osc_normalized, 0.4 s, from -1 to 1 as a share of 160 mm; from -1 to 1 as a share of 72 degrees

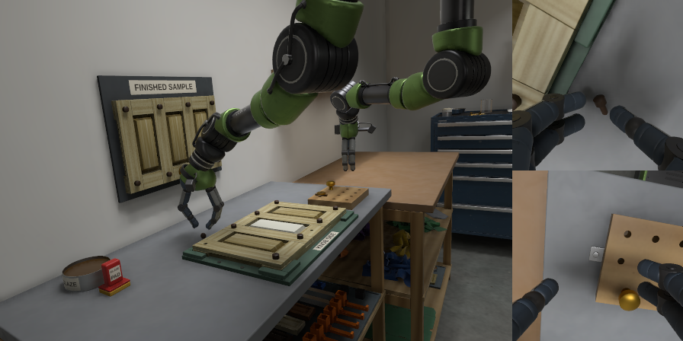R 390 -442 92, 0 1 -100, -26 97 1, 73, tips 0 -46 145, 12 45 147, -12 45 147. L 600 72 36, 2 1 -100, 91 41 2, 22, tips 0 20 145, 12 -19 146, -12 -19 146. Base. Camera 3 678 320, 56 -81 -19, -83 -55 -9

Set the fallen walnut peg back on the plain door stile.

[0.000, 0.000, 0.000, 0.000, 0.000, 0.000, -0.17, 0.000, 0.000, 0.000, 0.000, 0.000, 0.000, 0.000, 0.000, 0.000, 0.007, 0.023, -0.103, 0.004, -0.004, 0.033, 0.62, 0.000, 0.000, 0.000, 0.000, 0.000, 0.000, 0.000, 0.000, 0.000, 0.000, 0.000, 0.000]
